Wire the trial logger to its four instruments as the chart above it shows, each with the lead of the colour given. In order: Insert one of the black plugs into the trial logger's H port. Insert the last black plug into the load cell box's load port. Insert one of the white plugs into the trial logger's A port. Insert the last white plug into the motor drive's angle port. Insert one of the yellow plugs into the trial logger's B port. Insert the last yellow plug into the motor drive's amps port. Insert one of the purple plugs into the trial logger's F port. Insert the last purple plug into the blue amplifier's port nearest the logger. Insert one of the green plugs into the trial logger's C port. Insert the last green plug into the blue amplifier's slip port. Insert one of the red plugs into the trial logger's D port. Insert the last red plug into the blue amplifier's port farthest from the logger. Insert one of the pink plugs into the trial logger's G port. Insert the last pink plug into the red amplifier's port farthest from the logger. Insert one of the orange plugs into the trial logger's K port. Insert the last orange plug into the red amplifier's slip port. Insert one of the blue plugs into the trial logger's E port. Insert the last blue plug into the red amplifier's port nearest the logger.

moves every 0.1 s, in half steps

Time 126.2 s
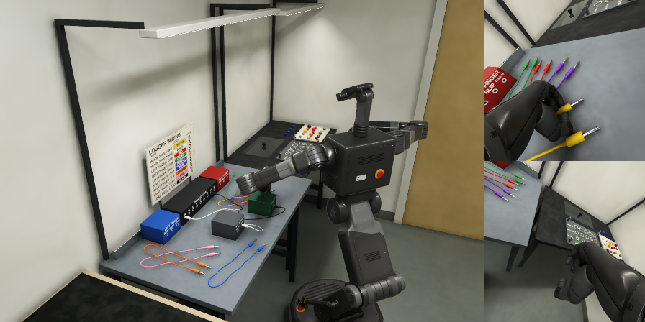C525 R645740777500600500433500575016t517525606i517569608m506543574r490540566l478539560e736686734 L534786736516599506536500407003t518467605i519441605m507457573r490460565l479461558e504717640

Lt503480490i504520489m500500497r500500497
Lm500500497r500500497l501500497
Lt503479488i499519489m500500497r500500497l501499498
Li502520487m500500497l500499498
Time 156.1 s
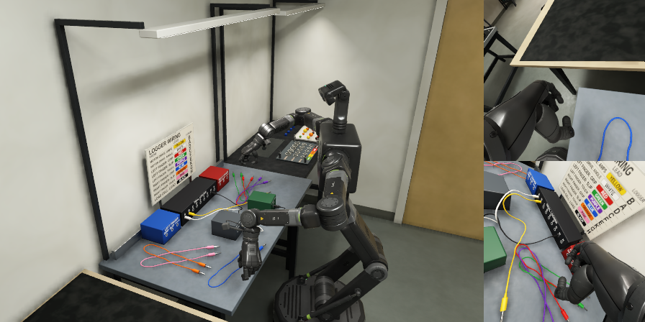C525 R507740739500600500402500481016t517525606i517569608m506543574r490540566l478539560e590686795 L495757539476594522483473595017t517475606i517431608m507457574r490460566l478461560e574684527

L474506630524550503500
L477504627523550502500
L483496627517552499500
L493490628510556498500
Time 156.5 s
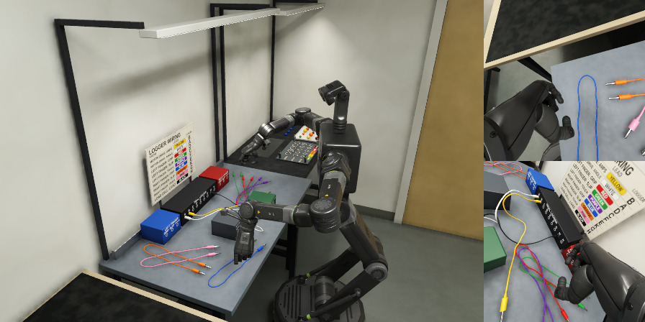C525 R506740738500600500402500481016t517525606i517569608m506543574r490540566l478539560e590686795 L491757566488590542518460590017t517475606i517431608m507457574r490460566l478461560e569687529

L504480627501560499500e461514516
L512472627494562500500e456510519
L518466629492566503500
L522466628489566503500
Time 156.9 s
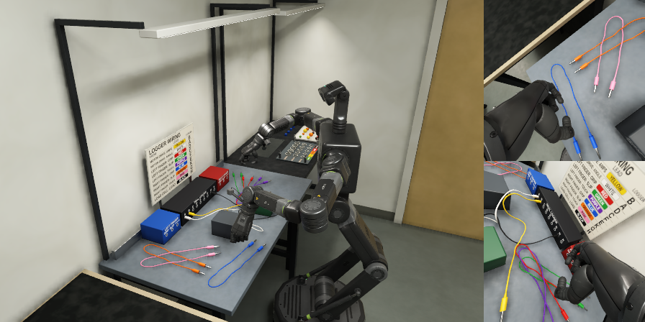C525 R506740739500600500402500481016t517525606i517569608m506543574r490540566l478539560e590686795 L494752592506592540555464575017t517475606i517431608m507457574r490460566l478461560e560690533

L522466628489566506500
L522466628490566508500
L524466626490564508500
L522464628492566509500e428512559
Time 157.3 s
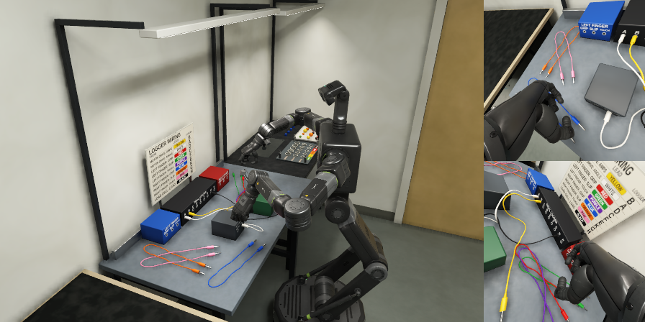C525 R506740739500600500402500481016t517525606i517569608m506543574r490540566l478539560e590686795 L499745617517595527585472544017t517475606i517431608m507457574r490460566l478461560e547695542

L522466628495566509500e428504565
L522466628496566510500e430504572
L525466628495564512500e432502576
L525466628496564513500e435496581
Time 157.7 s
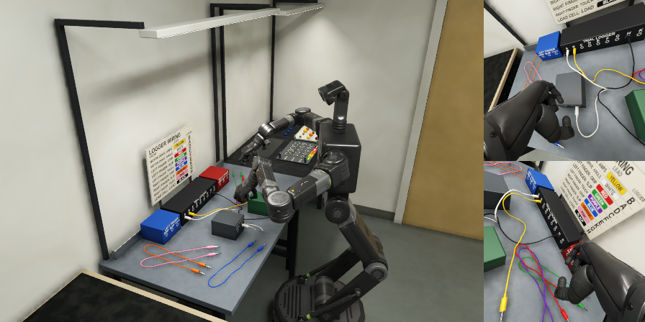C525 R506740739500600500402500481016t517525606i517569608m506543574r490540566l478539560e590686795 L503739643519597514598480502017t517475606i517431608m507457574r490460566l478461560e533696556

L524464626499566513500
L524468626502566513500
L525472625503562511500
L526482620505556510500
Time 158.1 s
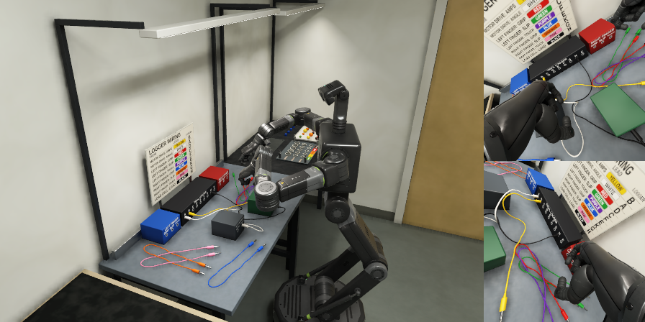C525 R506740739500600500402500481016t517525606i517569608m506543574r490540566l478539560e590686795 L508733669516599506590488458017t517475606i517431608m507457574r490460566l478461560e521695574

L527504613507546507500e473508581
L530528607510538507500
L529556599511526502500
L532576593513518498500
